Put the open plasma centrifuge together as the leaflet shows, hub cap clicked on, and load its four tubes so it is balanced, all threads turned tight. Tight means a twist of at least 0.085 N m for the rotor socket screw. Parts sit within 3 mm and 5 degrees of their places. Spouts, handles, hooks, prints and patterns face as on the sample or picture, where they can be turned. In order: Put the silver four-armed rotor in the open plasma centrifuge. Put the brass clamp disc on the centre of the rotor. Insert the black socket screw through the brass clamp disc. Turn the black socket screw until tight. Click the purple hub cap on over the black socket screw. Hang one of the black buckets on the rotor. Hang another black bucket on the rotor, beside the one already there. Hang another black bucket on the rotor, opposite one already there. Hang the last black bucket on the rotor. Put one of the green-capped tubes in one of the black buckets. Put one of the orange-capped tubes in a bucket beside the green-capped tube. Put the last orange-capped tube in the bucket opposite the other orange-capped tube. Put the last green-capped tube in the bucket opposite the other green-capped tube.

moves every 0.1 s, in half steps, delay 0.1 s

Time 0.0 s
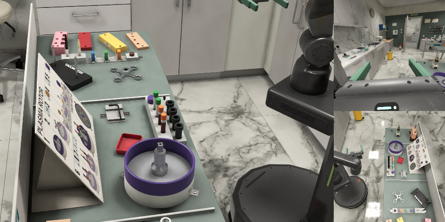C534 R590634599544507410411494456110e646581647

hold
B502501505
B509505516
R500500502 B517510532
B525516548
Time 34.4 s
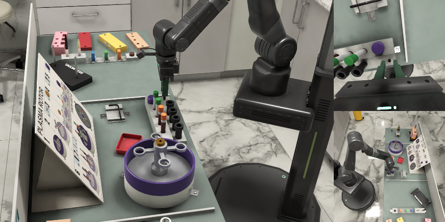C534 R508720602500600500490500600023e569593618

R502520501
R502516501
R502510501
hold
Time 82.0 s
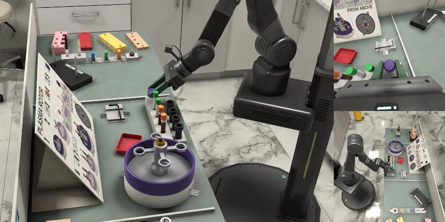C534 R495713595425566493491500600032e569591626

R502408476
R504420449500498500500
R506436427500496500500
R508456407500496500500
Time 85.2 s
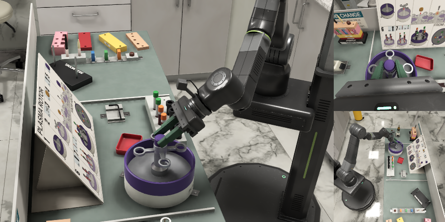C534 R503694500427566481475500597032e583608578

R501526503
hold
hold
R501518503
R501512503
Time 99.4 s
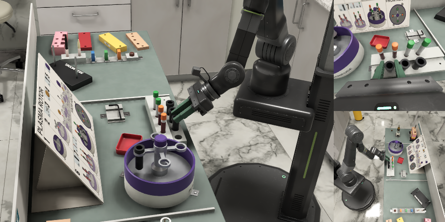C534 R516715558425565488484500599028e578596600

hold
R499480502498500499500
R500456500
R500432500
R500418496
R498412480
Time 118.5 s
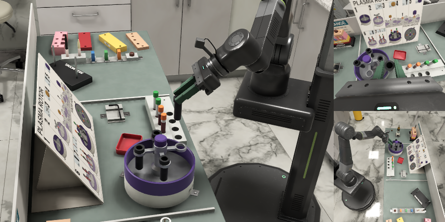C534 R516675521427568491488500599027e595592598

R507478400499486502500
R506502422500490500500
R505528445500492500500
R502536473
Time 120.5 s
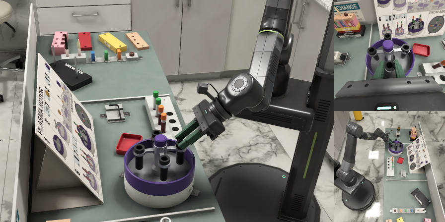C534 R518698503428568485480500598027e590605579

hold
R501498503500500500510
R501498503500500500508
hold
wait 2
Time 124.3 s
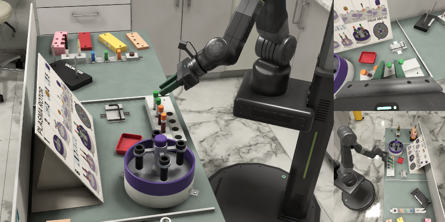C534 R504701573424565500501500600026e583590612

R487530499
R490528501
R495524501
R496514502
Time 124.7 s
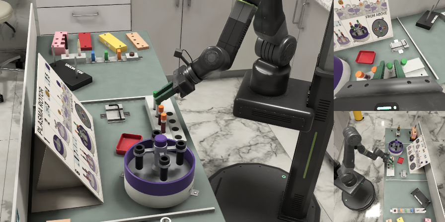C534 R501707573424565500501500600026e578592610

hold
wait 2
R502498501500500500487
hold
hold
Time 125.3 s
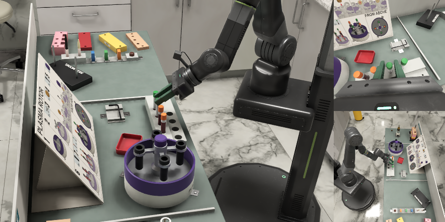C534 R501708573424565500501500600026e576593609

hold
hold
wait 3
R501476503
R501452503
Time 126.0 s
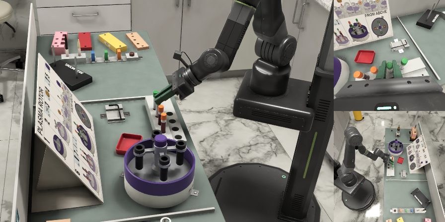C534 R501708573424565501501500600016e576593609

R502426501
R501412498
R500406488
R497408477500498500500
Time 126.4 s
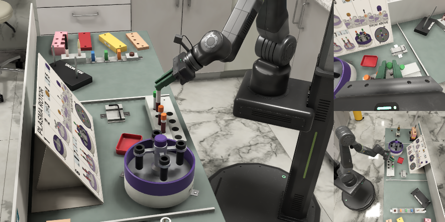C534 R501692572424565500500500600016e586588616

R492416454500496500500
R488428433499494502500
R485448410499494502500
R482464399500492500500
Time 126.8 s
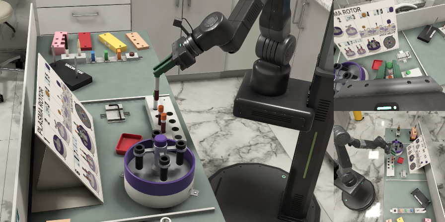C534 R499675561424565497497501600016e593586619

R484472393500492500500
R484474393500492500500
R484474393499490502500
R482474392499490502500
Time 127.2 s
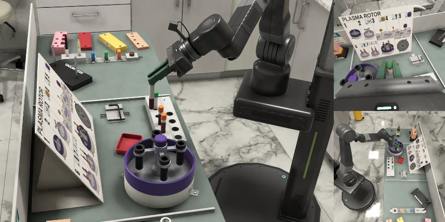C534 R495669534425565493491500600016e588591604

R482474392499490502500
R484474393500492500500
R484476393500492500500
R484480396499492502500
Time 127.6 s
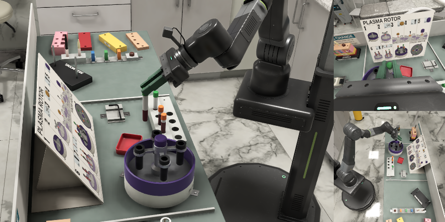C534 R492664514425565489485500599016e585597594

R487504416499492502500
R491528439
R495536469499496502500
R499530490
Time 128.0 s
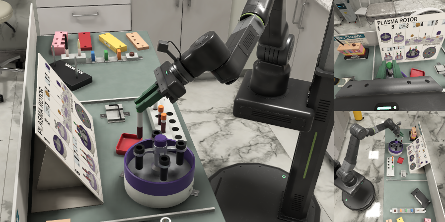C534 R489667497425565486481500598016e581606581

R499516502
hold
hold
hold
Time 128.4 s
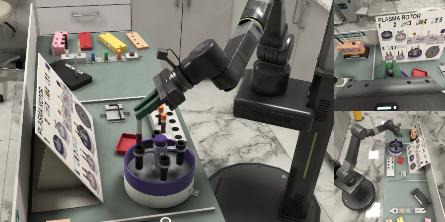C534 R489670497425565485480500598016e580608579

R501514503499500497500
R502530504
R501546503
R501556503
R501560503
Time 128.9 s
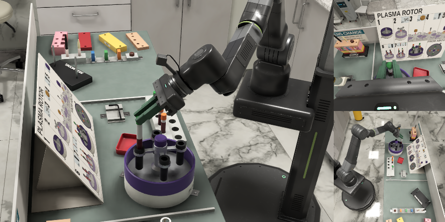C534 R489678497426565485480500598016e579610578

R501556503
R501544503
R501532503
R501514503
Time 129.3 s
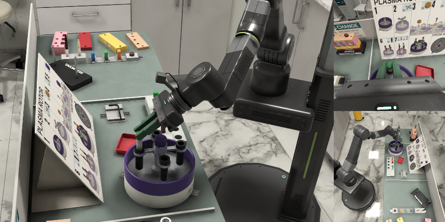C534 R489689497426565485480500598016e577612575

R501504503
hold
hold
R502498501500500500510
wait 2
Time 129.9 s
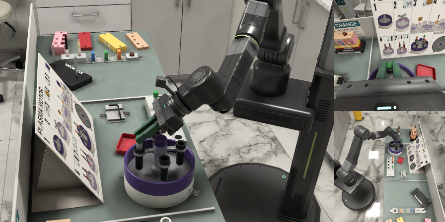C534 R489690497426565485480500598016e577613575

hold
hold
hold
hold
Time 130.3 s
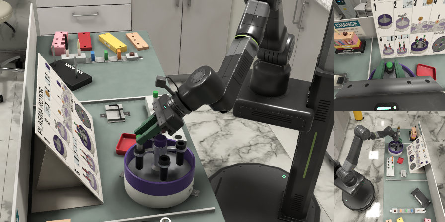C534 R489690497426565485480500598026e577613575

hold
R507478504
R516456509
R527434521
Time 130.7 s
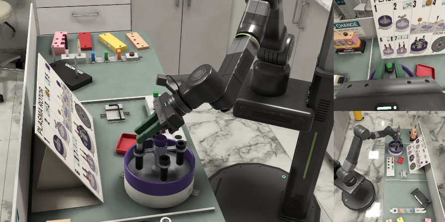C534 R490686497426565485480501598026e579610577

R534430536
R539448560500502500500
R540476582
R538502594500502500500
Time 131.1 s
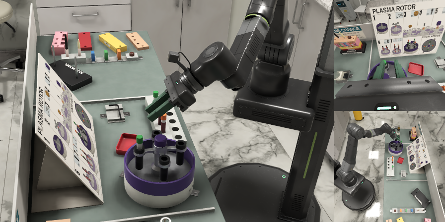C534 R497676506426565485481500598026e584603585

R534520601500504500500
R533532603
R534534601500502500500
R532532600500504500500
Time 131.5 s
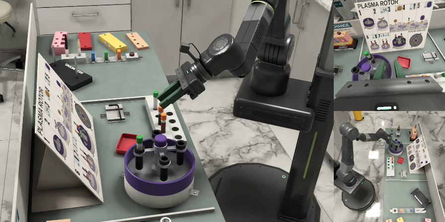C534 R506681530425565486482501598026e590592601

R530534599
R525540589500502500500
R516546572
R503550546500502500500
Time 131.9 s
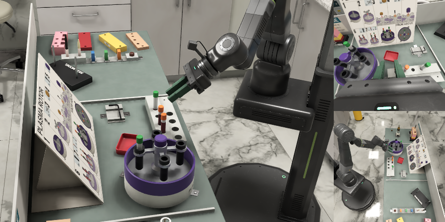C534 R511689548425565487484501599026e591589610

R493550524
R490540508
R492526502
R496512502
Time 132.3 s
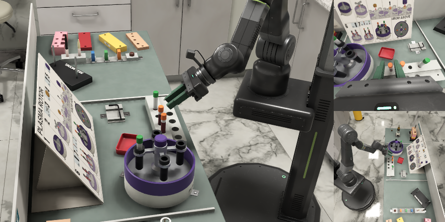C534 R509698551425565488485501599026e586591606

hold
hold
hold
R495510501
R490524501502500501500
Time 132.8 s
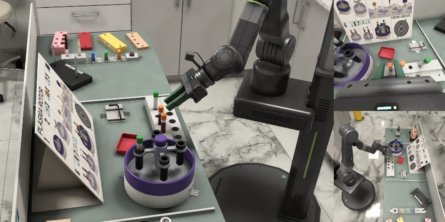C534 R509699551425565488485501599026e585591605

R488532500
R488530500
R490528501
R493524500
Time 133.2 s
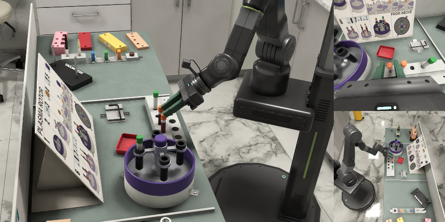C534 R506706551424564489485500599026e580595601

R496514500
hold
hold
R501500503500500500487
R501500503
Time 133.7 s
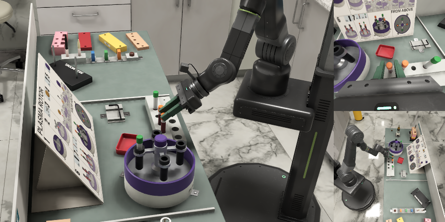C534 R506708550424564489485500599026e578596600

hold
hold
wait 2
R502476501
R502452501
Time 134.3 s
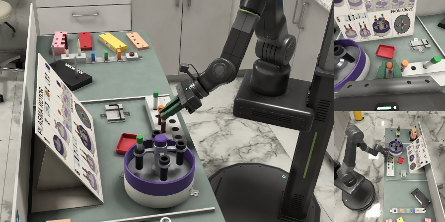C534 R506708550424564489485500599017e578596600

R501430503
R500418500
R501410494
R501410482499500502500
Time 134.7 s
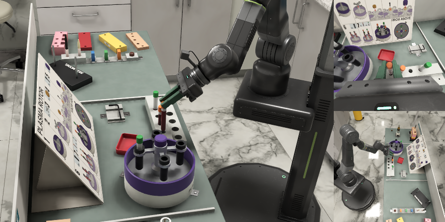C534 R506693550425565488485500599016e588589609

R500416465499498502500
R502424445500496500500
R501436427500494500500
R500450412500494500500
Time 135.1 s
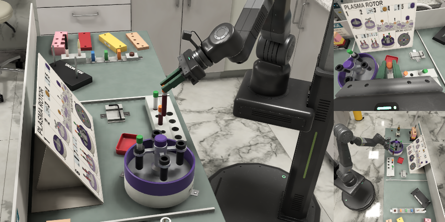C534 R506677543425564487483500599016e593588611

R501460403500494500500
R501466399500492500500
R501466399499492502500
R500466401499494502500
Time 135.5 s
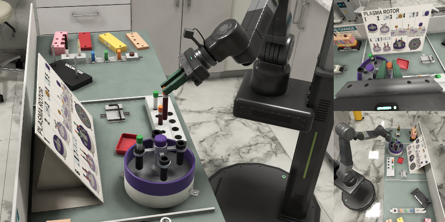C534 R506667520426565483477500597016e592592599

R501466399499492502500
R501468399500492500500
R503476400500492500500
R501492408500494500500
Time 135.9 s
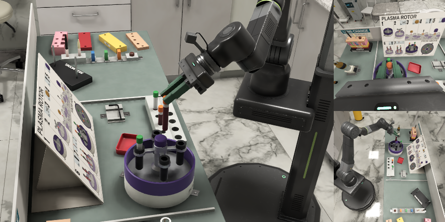C534 R506661497427565479473500596016e590600586

R500522437499496502500
R499548469
R501548491497498501500
R500536500
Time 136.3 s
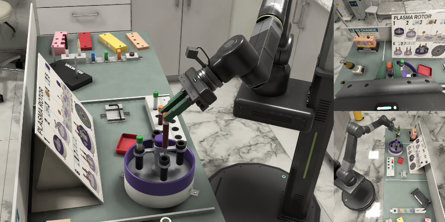C534 R506667485427564478470499595016e588606578

R500516504
hold
R501498503
hold
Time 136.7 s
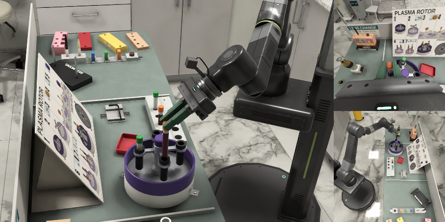C534 R506670485427564477470500595016e588606578

R499502502
R499512502501500498500
R498528503
R498544503
